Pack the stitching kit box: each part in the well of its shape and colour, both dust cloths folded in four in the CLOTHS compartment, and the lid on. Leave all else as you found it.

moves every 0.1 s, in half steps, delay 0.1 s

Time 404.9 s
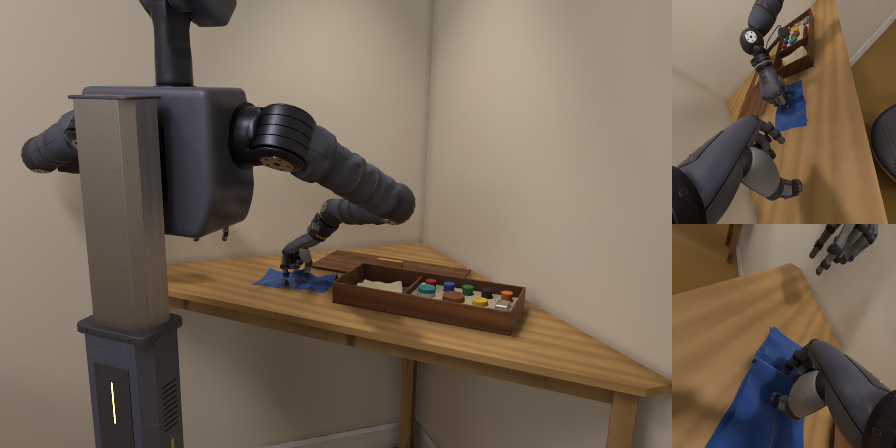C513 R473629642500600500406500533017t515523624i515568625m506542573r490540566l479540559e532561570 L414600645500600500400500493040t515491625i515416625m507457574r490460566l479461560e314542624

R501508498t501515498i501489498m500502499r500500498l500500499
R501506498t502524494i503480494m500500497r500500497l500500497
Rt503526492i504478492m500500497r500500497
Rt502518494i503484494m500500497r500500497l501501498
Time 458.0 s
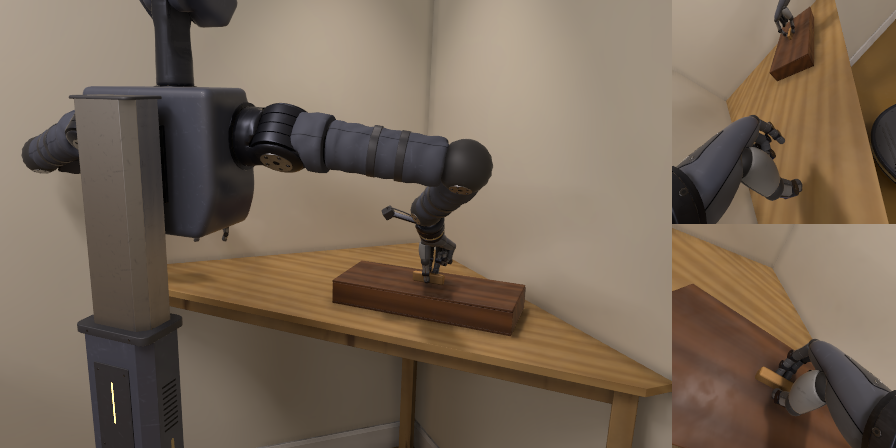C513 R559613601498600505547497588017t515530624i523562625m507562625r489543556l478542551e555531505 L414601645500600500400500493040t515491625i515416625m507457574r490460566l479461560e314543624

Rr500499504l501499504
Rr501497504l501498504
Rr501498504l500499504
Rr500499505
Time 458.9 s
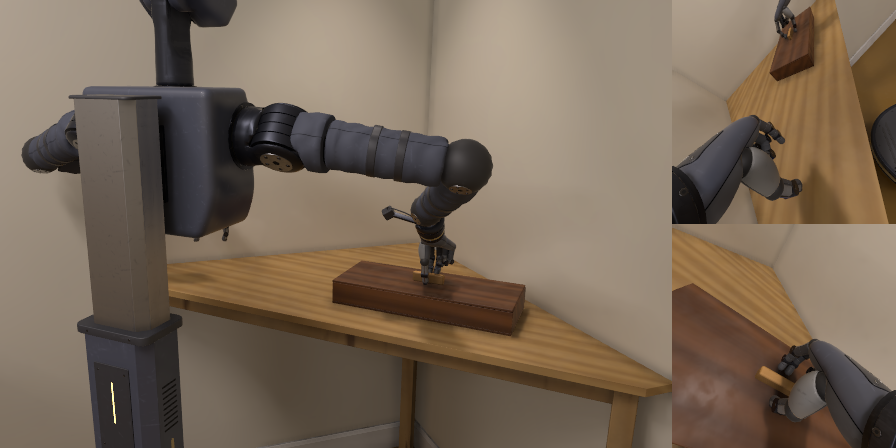C513 R559613601498600505547497588040t515520624i523574625m507574625r490540566l479539560e555531505 L414601645500600500400500493040t515491625i515416625m507457574r490460566l479461560e314543624

R500486500i500501500m499501500
R500474500
R498464499t500498500i500502500m500502500
R498458496
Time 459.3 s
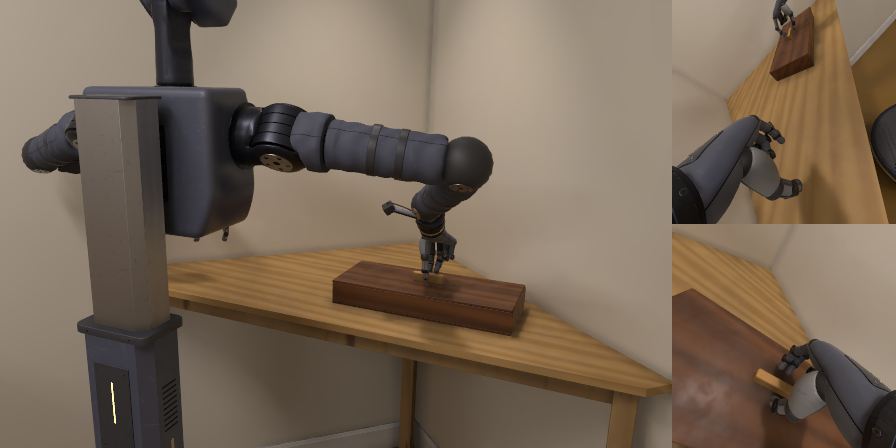C513 R559608601498600505547497588042t514519624i523576625m506576625r490540566l479539560e555529503 L414601645500600500400500493040t515491625i515416625m507457574r490460566l479461560e314543624

R498456489t501496500i500503500m500503500
R496458482500498500500
R493462475498494499500t500496500i500504500m500504500
R490466469497492498500t500497500
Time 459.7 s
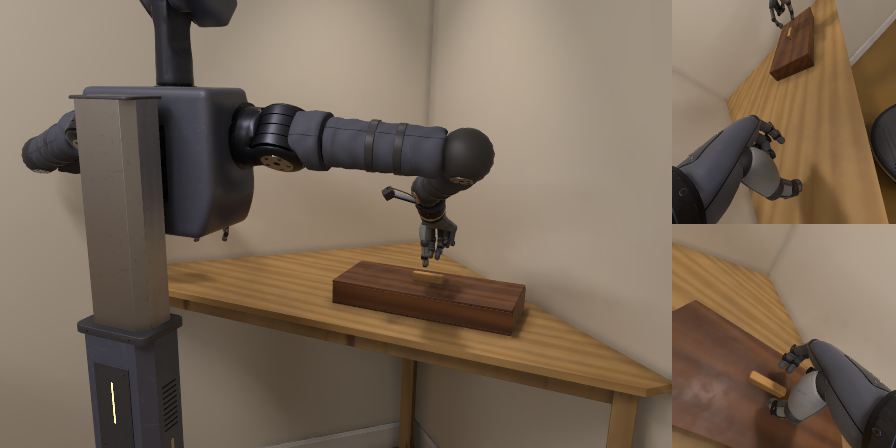C513 R558599597498600505546497589049t515515624i523579625m506579625r490540566l479539560e553524497 L414601645500600500400500493040t515491625i515416625m507457574r490460566l479461560e314543624

R490468463497494498500t500497500i500503500m500504500
R490472459496494499500t500497500i500503500m500503500
R490474456496492499500t500496500i500503500m500503500
R488478455496492499500i500503500m500503500
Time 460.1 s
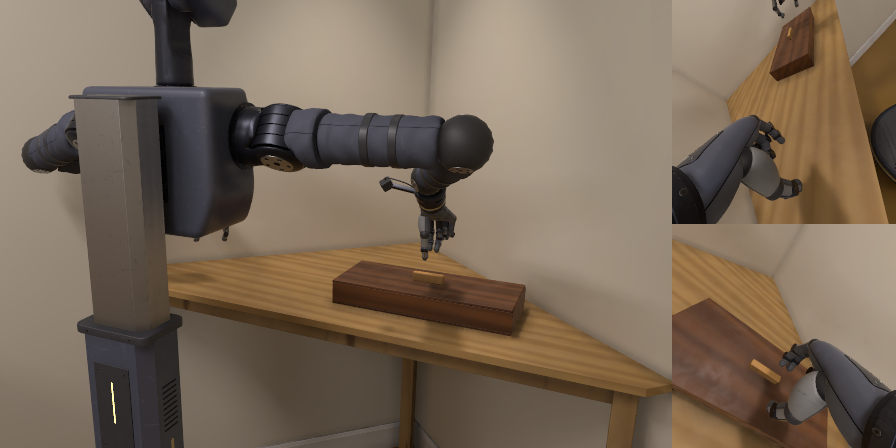C513 R556593590500600502541498591056t515511624i523582625m506583625r490540566l479539560e551520491 L414601645500600500400500493040t515491625i515416625m507457574r490460566l479461560e314543624

R489482453498494499500t500497500i500503500m500503500
R492488453498494499500
R492492450497494500500t500497500i500502500m500502500
R492494450499494502500t500498500e470472459
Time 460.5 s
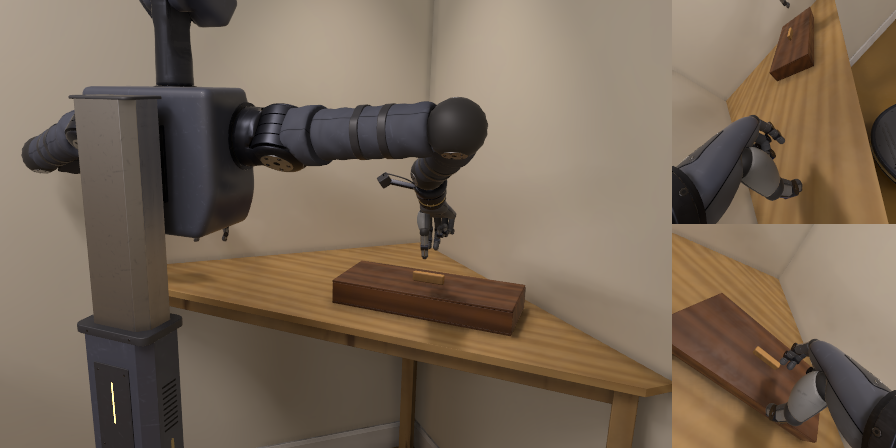C513 R554589579501600500537500593062t515508624i523585625m506586625r490540566l479539560e546513482 L414601645500600500400500493040t515491625i515416625m507457574r490460566l479461560e314543624

R493494448t500498500i500502500m500502500
R493494448500496500500
R492496450500494500500t500498500i500502500m500502500
R493496455
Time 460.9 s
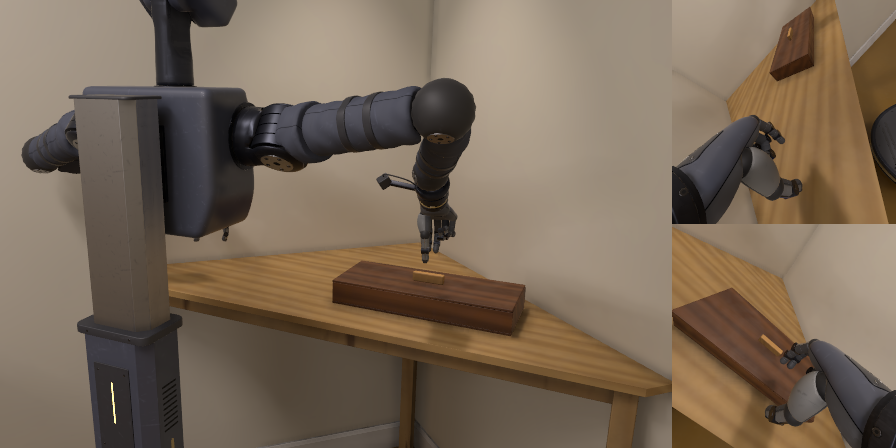C513 R552588568500600500533500594067t515506624i524587625m506588625r490540566l479539560e539506474 L414601645500600500400500493040t515491625i515416625m507457574r490460566l479461560e314542624

R494496461500496500500i500502500
R495498472m500501500
R497498483
R499500492
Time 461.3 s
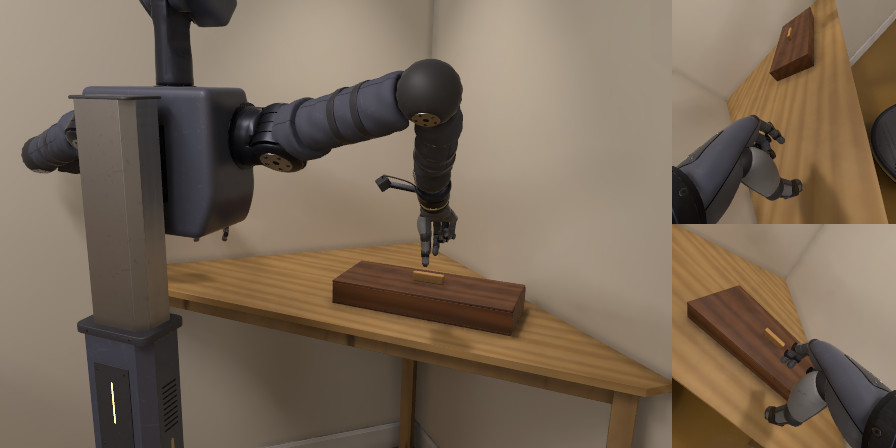C513 R551587560501600501531499595070t515505624i524589625m506589625r490540566l479539560e532499469 L414601645500600500400500493040t515491625i515416625m507457574r490460566l479461560e314542624

hold
hold
hold
hold
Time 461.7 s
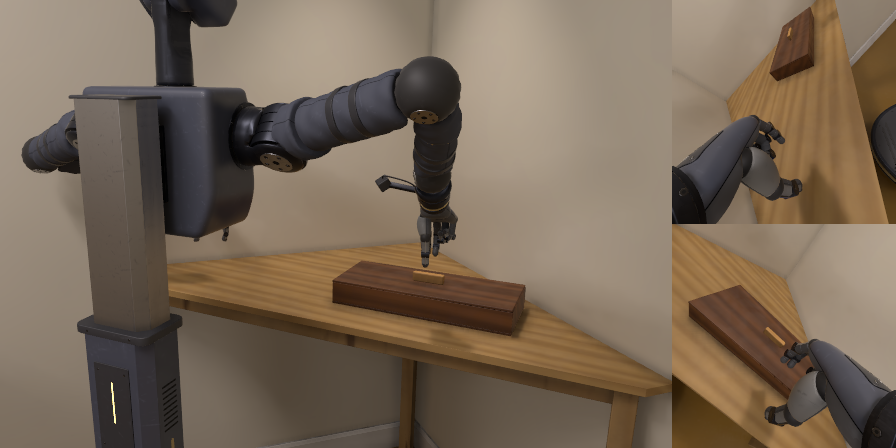C513 R551587560501600500531499595070t515505624i524589625m506589625r490540566l479539560e532498469 L414601645500600500400500493040t515491625i515416625m507457574r490460566l479461560e314542624

hold
hold
hold
hold
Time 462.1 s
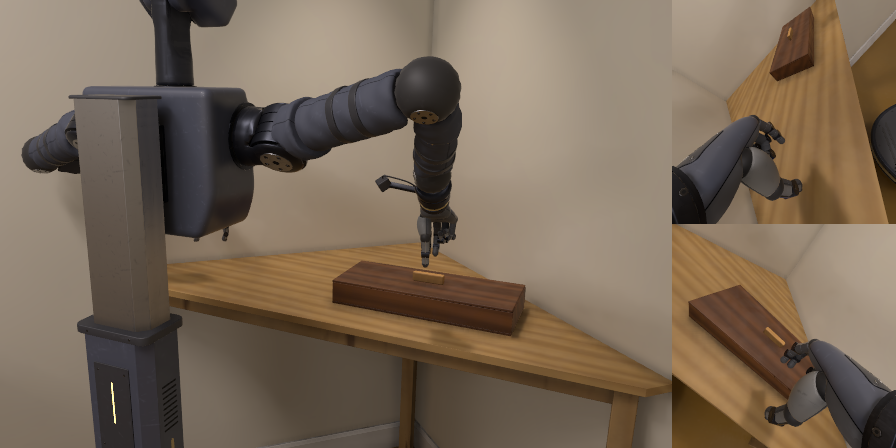C513 R551587560501600500531499595070t515505624i524589625m506589625r490540566l479539560e532498469 L414601645500600500400500493040t515491625i515416625m507457574r490460566l479461560e314542624

done
